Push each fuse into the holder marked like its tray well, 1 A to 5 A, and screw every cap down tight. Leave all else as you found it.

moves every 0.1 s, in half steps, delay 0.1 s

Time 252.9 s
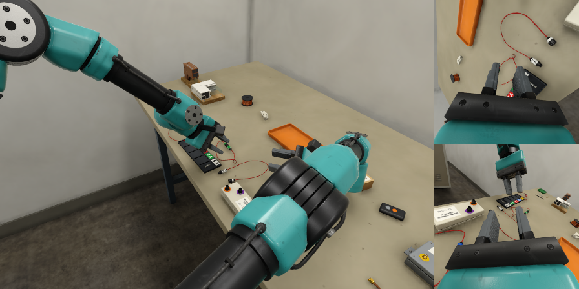C536 R532627404407500536531450581034 L500628428569569524453567442029

L514474524514492483500
L507486512506496490500
L502496503503498496500
hold
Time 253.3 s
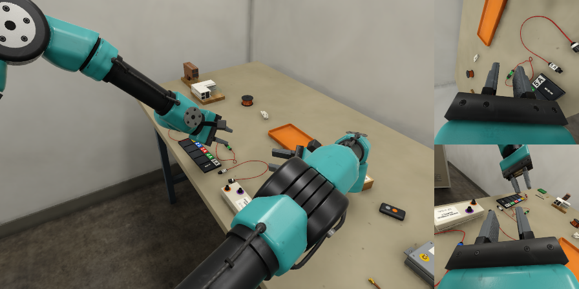C536 R532627404407500536531450581034 L502625432573561531461574445029

hold
hold
L500504496495496498500
L498506492487488493500
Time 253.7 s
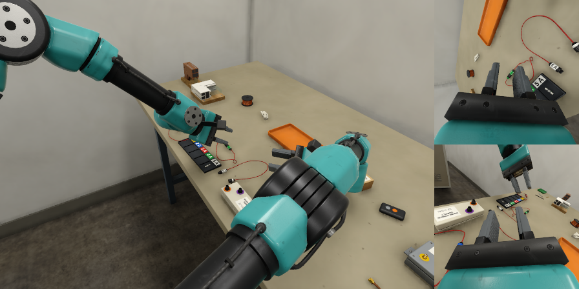C536 R532627404407500536531450581034 L502625432573561531462574445029

L495512487477478488500
L495518482468470484500
L494522476460464481500
L491524475456460479500
